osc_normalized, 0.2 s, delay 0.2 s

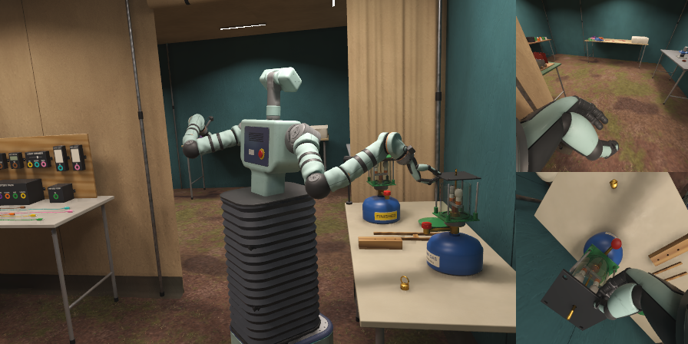R 271 -681 336, 82 -56 -10, -2 15 -99, 0, tips 13 40 102, 17 49 104, 4 52 103. L -4 620 388, 65 -19 -74, -8 -98 19, 30, tips 13 -18 104, 18 -61 105, 3 -60 105. Base. Camera -924 -1566 638, 47 86 -18, 87 -49 -7

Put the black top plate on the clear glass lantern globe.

[0.006, -0.008, -0.008, 0.071, 0.062, 0.019, 1.00, 0.000, 0.000, 0.000, 0.000, 0.000, 0.000, 0.000, 0.000, 0.000, 0.000, 0.000, 0.000, 0.000, 0.000, 0.000, 0.25, 0.000, 0.000, 0.000, 0.000, 0.000, 0.000, 0.000, 0.000, 0.000, 0.000, 0.000, 0.000]
